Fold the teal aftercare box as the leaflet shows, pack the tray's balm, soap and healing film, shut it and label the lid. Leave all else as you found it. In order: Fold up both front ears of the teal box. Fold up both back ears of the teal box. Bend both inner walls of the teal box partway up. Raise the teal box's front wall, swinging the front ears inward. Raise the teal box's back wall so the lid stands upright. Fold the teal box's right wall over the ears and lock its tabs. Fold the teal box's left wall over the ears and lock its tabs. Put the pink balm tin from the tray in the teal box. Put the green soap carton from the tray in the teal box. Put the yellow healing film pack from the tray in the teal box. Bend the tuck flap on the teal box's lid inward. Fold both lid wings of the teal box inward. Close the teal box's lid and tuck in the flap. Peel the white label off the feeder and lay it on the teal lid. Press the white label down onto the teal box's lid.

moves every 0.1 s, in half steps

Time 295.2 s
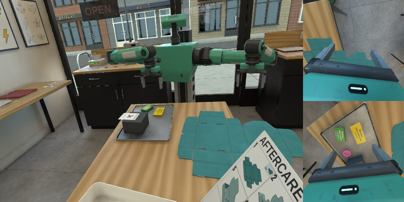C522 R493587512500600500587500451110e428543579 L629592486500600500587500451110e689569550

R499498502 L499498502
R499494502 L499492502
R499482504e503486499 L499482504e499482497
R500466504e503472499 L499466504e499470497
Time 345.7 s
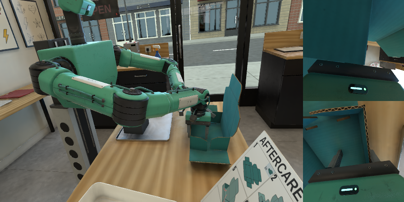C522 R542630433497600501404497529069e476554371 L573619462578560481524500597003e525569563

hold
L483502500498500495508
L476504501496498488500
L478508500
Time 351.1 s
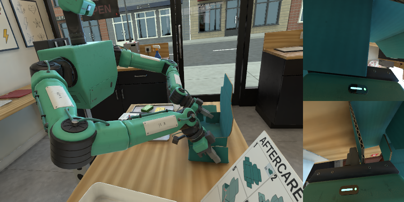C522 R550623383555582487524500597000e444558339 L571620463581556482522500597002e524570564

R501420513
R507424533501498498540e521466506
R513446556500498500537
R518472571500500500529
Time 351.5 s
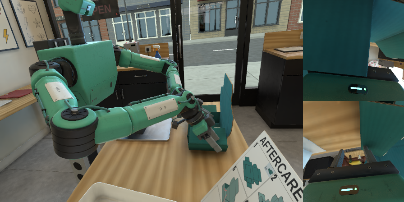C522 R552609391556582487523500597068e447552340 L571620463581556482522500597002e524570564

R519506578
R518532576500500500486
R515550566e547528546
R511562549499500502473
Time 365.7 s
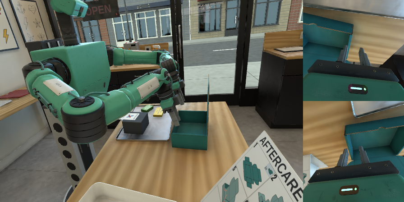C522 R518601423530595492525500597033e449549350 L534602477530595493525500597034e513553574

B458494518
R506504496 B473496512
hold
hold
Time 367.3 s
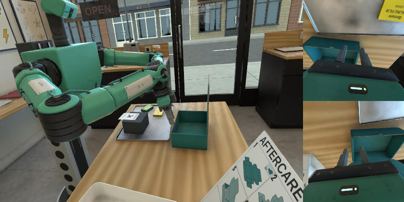C522 R512596419523597501513496599033e437546349 L513602472523597493534499594039e501554569

R529448404514476518500 L404500388507538516500e517504382
R528448406514476518497 L396498402506540517508e509504388
R525452419511478515500 L380500450506540517500
R519460434508482512500 L371500502506540517508
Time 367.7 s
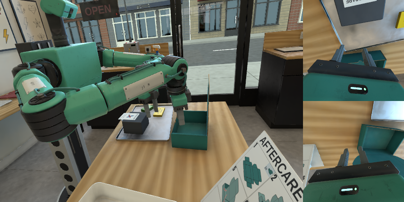C522 R519585397508599515496485599030e433542345 L488603453507600494563500578063e504555547

R509476465505490508500 L390500563508540518500
R502490490 L420500608507540520509
R499498502498500499500 L449500637505538519500
R499498504 L467502646506538517508e480496636
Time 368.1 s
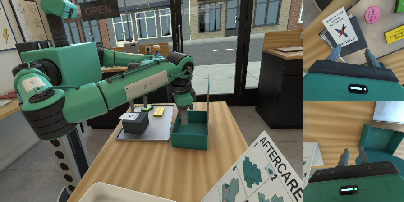C522 R520583394505598517493483598030e433541346 L472603475493600498582507557080e502558560

L476510645507536516500
L479524633506534511507
L486554587503522497500
L494574538498508484500
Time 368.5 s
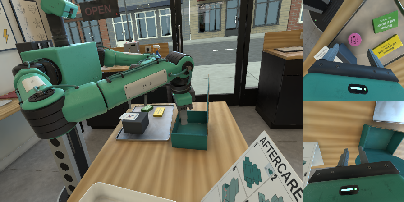C522 R519583395505598517494484598030e433541345 L468611497491600502592507539088e495559584

L498554510
hold
hold
L499498502
hold
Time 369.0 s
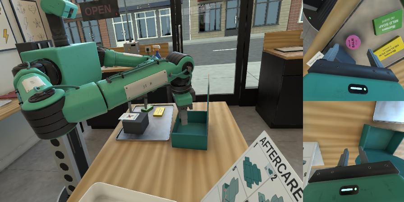C522 R520583394505598517494484598030e433541346 L468616497494600502592504540088e493562586

hold
L494526504498500495500
L488552508497500492492
L488558508498500493500
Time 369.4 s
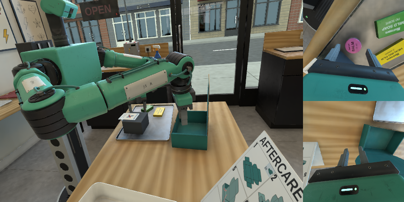C522 R520583394505598517494484598030e433541346 L467623498498600500592502540080e492565587

L495548502498500493483
L498532499
L500514500
hold
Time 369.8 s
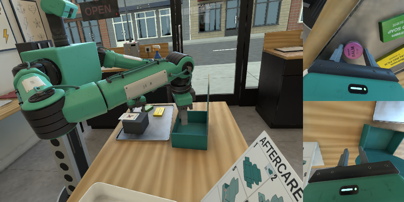C522 R520583394505598517494484598030e433541346 L467629498500600500592500540062e490569588

hold
L497498501
hold
L497498501500500500497
hold
L498500499500500500497
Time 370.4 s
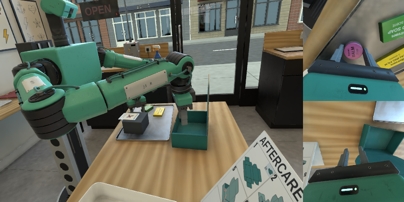C522 R520583394505598517494484598030e433541346 L467629499500600500592500540059e490569588

L500500500
L499498502500500500497
hold
L497498501500500500497
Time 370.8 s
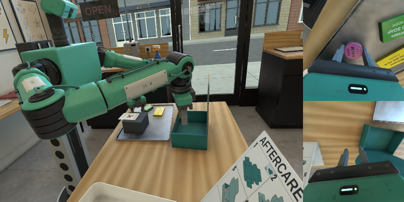C522 R520583394505598517494484598030e433541346 L467629499500600500592500540052e490569588

hold
L498500499500500500497
hold
L498494499
L497462501502500505500e511476498
L500424500504500512500e519456496
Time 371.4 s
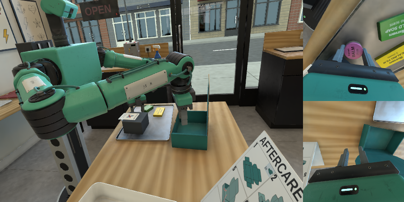C522 R520583394505598517494484598030e433541346 L467624499497600501592502540052e491567587

L506392496505498519500e523442492
L516384487507496520500
L545406462506482513500
L575440434503468503500
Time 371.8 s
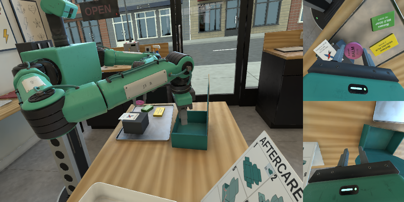C522 R520583394505598517494484598030e433541346 L474603493486599503587511548052e496556583

L594474418501460496500
L600496414501458492500
L601506415502458490500
L603506416500458489500e518492425
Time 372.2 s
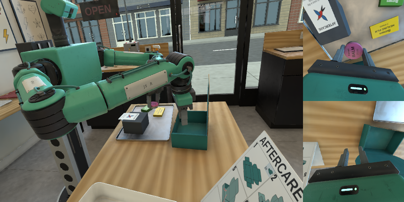C522 R520583394505598517494484598030e433541346 L495602475490599501569506572052e501555569

L604506414500458489500
L604506414500458489500
L601508415500458489500
L600506419501460487500
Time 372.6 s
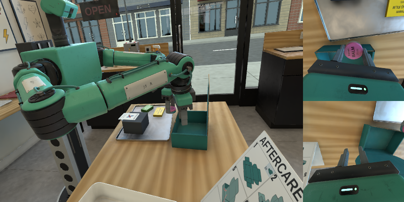C522 R520583394505598517494484598030e433541345 L517603457495600500545502589052e504553551

L591506426500464489500e501492408
L575504439499470491500e498488422
L543502467500482494500
L516500491
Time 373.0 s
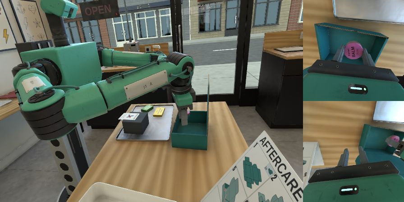C522 R520583394505598517494484598030e433541345 L530604446499600500529500596052e504551536

hold
hold
hold
hold
L498534499
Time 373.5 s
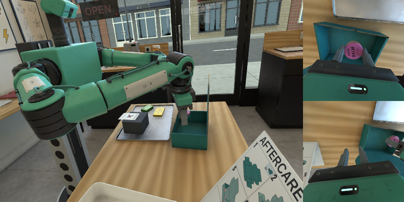C522 R520583394505598517494484598030e433541345 L530604446500600500528500596052e504551536

L496570499
L496588500
L497582501498502499500
L497568501
